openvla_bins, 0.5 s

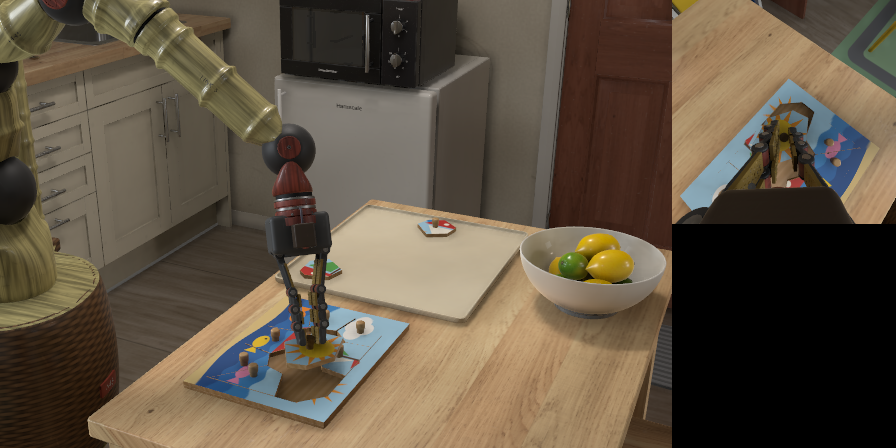R -40 163 1339, 12 99 -3, -96 10 -26, 13. Base. Camera 743, 0 -92 -38

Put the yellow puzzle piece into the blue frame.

124 142 110 129 164 142 0 128 128 128
